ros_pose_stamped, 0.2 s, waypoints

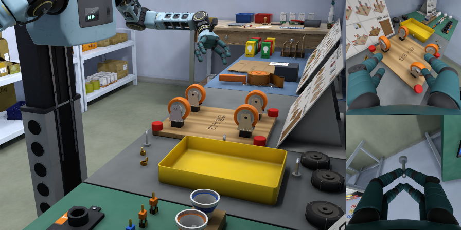R 137 -710 1002, -24 -44 -86, 87 -50 1, 2, tips 18 -8 131, 19 11 131, -19 6 130, -19 -6 130. L 419 300 1050, 46 -73 -50, -78 -61 17, 83, tips 19 50 131, 19 -50 131, -19 -50 131, -19 50 131. Base. Camera 793 -1051 1316, -35 87 -34, 93 37 -1
right_pose: {position: {x: 0.1368, y: -0.7101, z: 1.0015}, orientation: {x: 0.835, y: 0.484, z: -0.225, w: 0.135}}
right_gripper: {position: 0.0020}
right_thumb: {thumb_x: 0.0183, thumb_y: -0.0076, thumb_z: 0.1306}
right_index: {index_x: 0.0186, index_y: 0.0106, index_z: 0.1311}
right_middle: {middle_x: -0.0186, middle_y: 0.0063, middle_z: 0.1303}
right_ring: {ring_x: -0.0186, ring_y: -0.0057, ring_z: 0.1304}
left_pose: {position: {x: 0.4191, y: 0.3003, z: 1.0497}, orientation: {x: 0.795, y: -0.342, z: 0.414, w: 0.282}}
left_gripper: {position: 0.0829}
left_thumb: {thumb_x: 0.0187, thumb_y: 0.0495, thumb_z: 0.1308}
left_index: {index_x: 0.0186, index_y: -0.0496, index_z: 0.1313}
left_middle: {middle_x: -0.0186, middle_y: -0.0497, middle_z: 0.1312}
left_ring: {ring_x: -0.0186, ring_y: 0.0496, ring_z: 0.1312}
base: {forward: 0.0000, left: 0.0000, turn_left: 0.000}

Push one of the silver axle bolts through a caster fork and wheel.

right_pose: {position: {x: 0.1395, y: -0.7087, z: 1.0023}, orientation: {x: 0.834, y: 0.484, z: -0.227, w: 0.135}}
right_gripper: {position: 0.0000}
right_thumb: {thumb_x: 0.0183, thumb_y: -0.0011, thumb_z: 0.1278}
right_index: {index_x: 0.0176, index_y: -0.0004, index_z: 0.1271}
right_middle: {middle_x: -0.0186, middle_y: -0.0014, middle_z: 0.1271}
right_ring: {ring_x: -0.0186, ring_y: 0.0019, ring_z: 0.1271}
left_pose: {position: {x: 0.4217, y: 0.3016, z: 1.0481}, orientation: {x: 0.795, y: -0.342, z: 0.413, w: 0.283}}
left_gripper: {position: 0.0830}
left_thumb: {thumb_x: 0.0187, thumb_y: 0.0497, thumb_z: 0.1307}
left_index: {index_x: 0.0186, index_y: -0.0496, index_z: 0.1312}
left_middle: {middle_x: -0.0186, middle_y: -0.0501, middle_z: 0.1312}
left_ring: {ring_x: -0.0186, ring_y: 0.0500, ring_z: 0.1312}
base: {forward: 0.0002, left: 0.0004, turn_left: 0.001}
